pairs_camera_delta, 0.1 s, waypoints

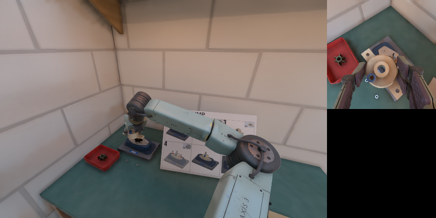R -155 111 635, -29 52 80, 86 -22 45, 58. Base. Camera 544, 0 -90 -44

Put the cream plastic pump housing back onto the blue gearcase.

position x=+11 y=-29 z=+39 rotation rx=+0.5 ry=+2.7 rz=+1.3 grip=-9 | base forward=+0 left=+0 turn_left=+0.0
